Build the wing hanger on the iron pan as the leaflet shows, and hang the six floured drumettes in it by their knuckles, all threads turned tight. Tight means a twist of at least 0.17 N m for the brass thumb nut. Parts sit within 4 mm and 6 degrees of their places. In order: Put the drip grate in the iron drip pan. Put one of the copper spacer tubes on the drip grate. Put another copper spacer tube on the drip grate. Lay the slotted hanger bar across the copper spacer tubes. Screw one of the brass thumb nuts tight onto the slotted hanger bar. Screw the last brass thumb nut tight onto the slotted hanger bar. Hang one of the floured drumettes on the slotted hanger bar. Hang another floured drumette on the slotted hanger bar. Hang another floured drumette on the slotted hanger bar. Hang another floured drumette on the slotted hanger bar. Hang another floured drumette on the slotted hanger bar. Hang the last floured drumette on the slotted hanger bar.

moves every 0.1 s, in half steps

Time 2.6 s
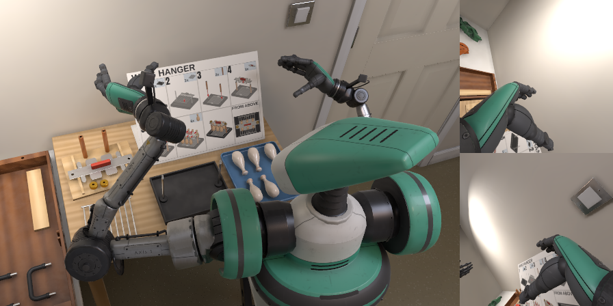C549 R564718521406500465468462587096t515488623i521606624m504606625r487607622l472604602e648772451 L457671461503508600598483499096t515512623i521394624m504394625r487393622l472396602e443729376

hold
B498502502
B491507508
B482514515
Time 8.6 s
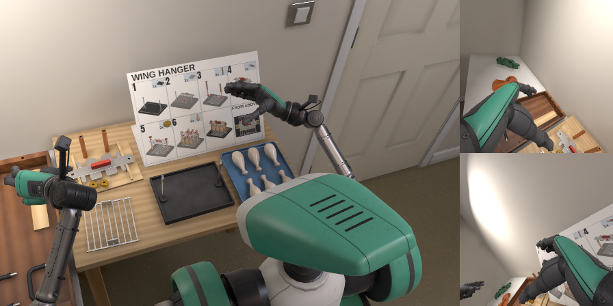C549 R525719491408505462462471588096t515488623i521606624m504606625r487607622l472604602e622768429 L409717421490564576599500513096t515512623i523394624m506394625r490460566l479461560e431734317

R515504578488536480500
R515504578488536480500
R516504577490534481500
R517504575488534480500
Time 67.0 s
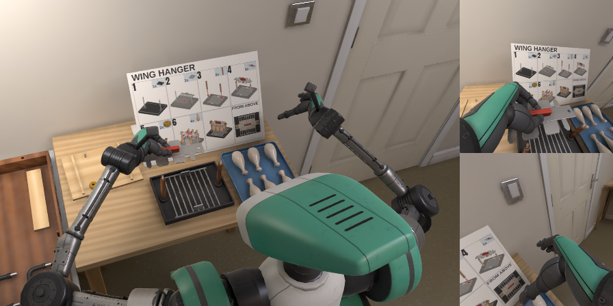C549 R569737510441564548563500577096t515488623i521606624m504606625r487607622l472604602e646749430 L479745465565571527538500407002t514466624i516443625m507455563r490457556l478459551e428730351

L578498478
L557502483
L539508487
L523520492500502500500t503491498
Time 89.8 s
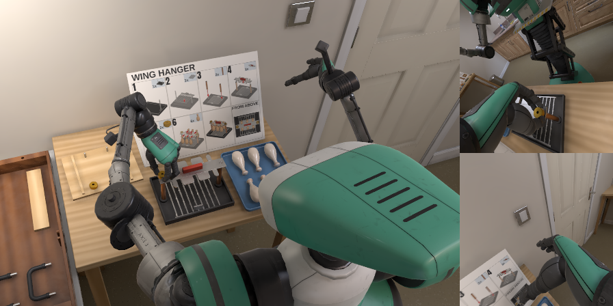C549 R569705510441564549563500577096t515488623i521606624m504606625r487607622l472604602e622735421 L474758453500600501417500555016t517470624i524440625m507438625r490457556l478458551e462705389

L503500499500506500500t498491497i499505498
Lt498492498m500503499
Lt498492498m500503499
L504500502t499496499i499502499m500502499
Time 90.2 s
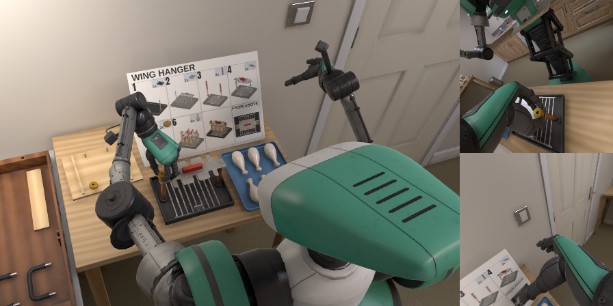C549 R569705510441564549563500577096t515488623i521606624m504606625r487607622l472604602e622735421 L474758453500600501417500556017t516471624i524441625m507438625r490457556l478458551e462705389

L504500502500496500500t501500500i500500501m499500500
L504500502500470500500t500501500i500499500m500499500e475506480
L502500501500428500500t500501500i500498500m500498500
L498502499500396500500t499501500m500497500
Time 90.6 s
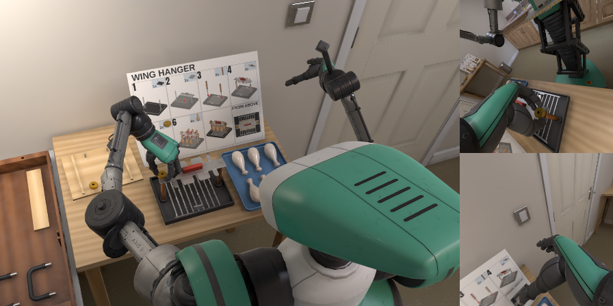C549 R569705510440564549563500577096t515488623i521606624m504606625r487607622l472604602e622735421 L474758454499600500404499528021t516473624i524438625m506437625r490457556l478458551e457707384

L496500498501382498500t500502500i500497500m500497500
L498498499501380498500t500503500i500497500m500497500e428526393
L498498499501378498500t500502500
L500498500501382498500t500499500i500496500m500498500r500501502l500500502
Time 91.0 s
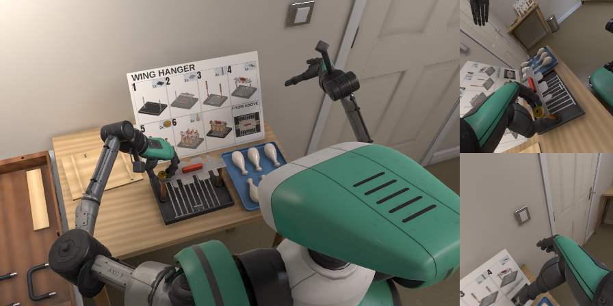C549 R569705510440564549563500577096t515488623i521606624m504606625r487607622l472604602e622735421 L474758453499600499415499448027t516476624i524435625m506433625r490457556l478458551e443712364

L500498500501386498500t499499500r500502506l501502505
L502498501503390499500i500498500e481510442
L503500499503388499500r500501503l500501502e503540461
L501500498501386498500r500500502l500500502
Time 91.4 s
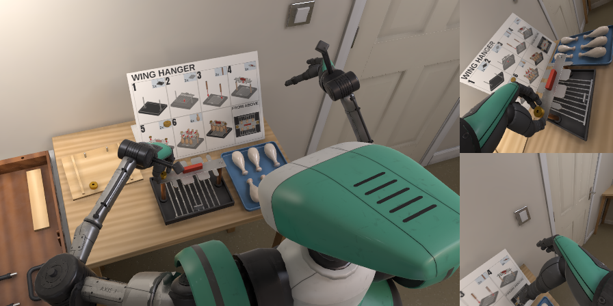C549 R569705510440564549563500577096t515488623i521606624m504606625r487607622l472604602e622735421 L474758453500600500475500403027t515475624i524432625m506432625r490459561l478460556e439715352

L500500500501382498500r500500502e526546507
L498498504500380500500
L501500503500378500500r500500502l500500502
L500500500499378502500t500496500i500504500m500504500r500501503l501501503
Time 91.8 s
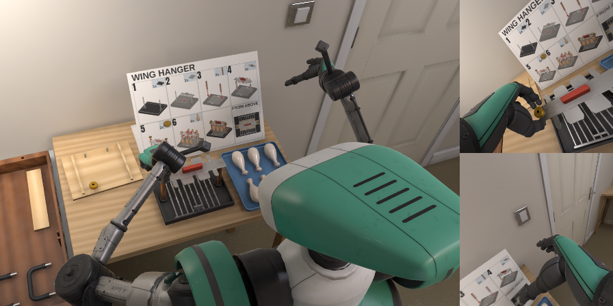C549 R569705510441564549563500577096t515488623i521606624m504606625r487607622l472604602e622735422 L474758453501600500553500415027t515475624i524432625m506432625r490459564l478460558e445724356

L501500498499378502500t500495500i500505500m500505500l501501502
L501500498497394501500t500495500i500505500m500505500
L501500498497436501500t500498500i500501500m500500499e544506549
L500500500496490503500t501494498i499502499m500502499r500500499l500500499
